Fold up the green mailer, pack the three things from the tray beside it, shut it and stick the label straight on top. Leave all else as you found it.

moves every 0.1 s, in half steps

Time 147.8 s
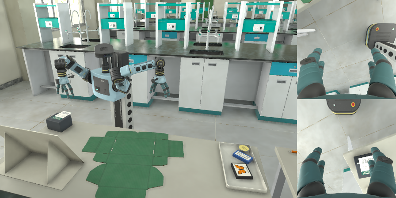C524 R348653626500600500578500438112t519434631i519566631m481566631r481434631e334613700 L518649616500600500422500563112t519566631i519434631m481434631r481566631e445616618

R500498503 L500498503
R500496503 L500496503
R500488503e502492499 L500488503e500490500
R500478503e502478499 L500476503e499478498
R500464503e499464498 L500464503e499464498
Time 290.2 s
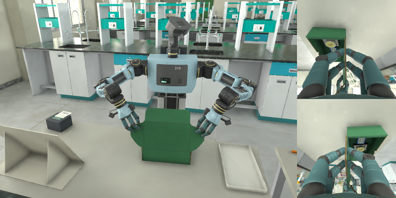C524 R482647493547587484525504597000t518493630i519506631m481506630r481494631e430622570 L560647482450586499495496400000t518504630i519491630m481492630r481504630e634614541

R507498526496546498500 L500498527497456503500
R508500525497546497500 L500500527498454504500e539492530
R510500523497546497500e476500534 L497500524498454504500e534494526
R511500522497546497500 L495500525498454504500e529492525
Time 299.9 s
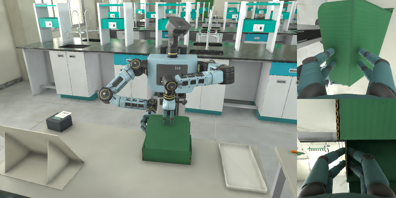C524 R497664519487521403599500486000t518493630i519506631m481506630r481493631e430640585 L526648518502599515485515402055t518536631i519464631m481464631r481536631e598590529

Rt500517491i500469478m500473482r500530479
Rt500505498i500490495m500491496r500510495
Rt500499500i500501500m500501500r500499500
Rt500497500i500503500m500503500r500497500
Rt500495500i500506500m500505500r500494500
Rt500487500i500515499m500513500r500487500
Rt500489500
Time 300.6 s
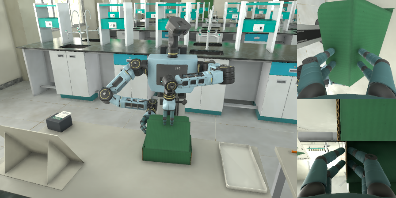C524 R497665519486521403599501486009t518487631i519512632m481512631r481488631e430640585 L526648518502599515485515402055t518536631i519464631m481464631r481536631e598590530

Rt500493500i500509499m500508500r500492500
Ri500503500
hold
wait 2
R502498506
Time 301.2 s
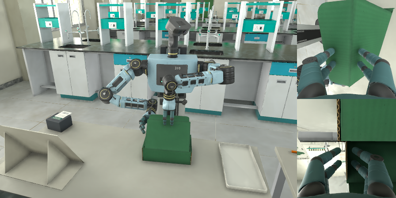C524 R497665519486521403599501486025t518480631i519521631m481520631r481480631e430640585 L526648518502599515485515402055t518536631i519464631m481464631r481536631e598589529

R504496517
R508492533
R512488556 Lm500499499
R508484567498502501500
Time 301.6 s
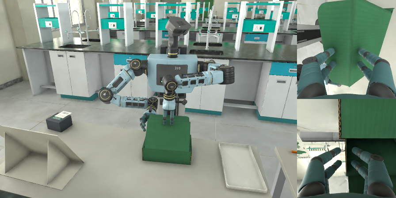C524 R498664525486521403599501486025t518480631i519521631m481520631r481480631e430641586 L526648518502599515485515402055t518536631i519464631m481464631r481536631e598590529

R486488557498514501500
R461492537500526500500
R443498523500536500500 Lm500500501
R435504511500534497500e494510527
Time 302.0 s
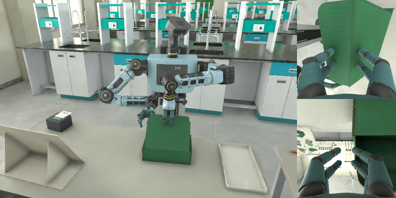C524 R491662532473521406596501473025t518480631i519521631m481520631r481480631e431644589 L526648518502599515485515402056t518536631i519464631m481463631r481536631e598590529

R433524481509516486500
R434542449519498473500
R439550433531482462500
R452546436540472455500
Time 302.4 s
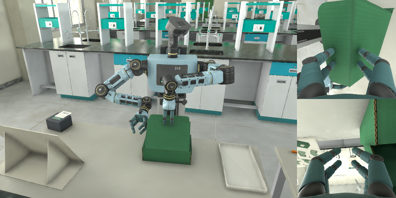C524 R480670524478536409596490473025t518480631i519521631m481520631r481480631e423637595 L526648518502599515485515402056t518536631i519464631m481463631r481536631e598590530

R469534455544468453500
R486520475548466455500
R499508493550466457500
R507498505551466458500
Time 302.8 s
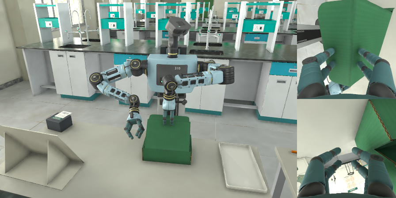C524 R478675520507562422595472486025t518480631i519521631m481520631r481480631e414621603 L526648518502599515485515402056t518536631i519464631m481463632r481536631e598590529

R512490514550466457500
R514484517550466457500
R517482517548466455500
R519484513548466455500
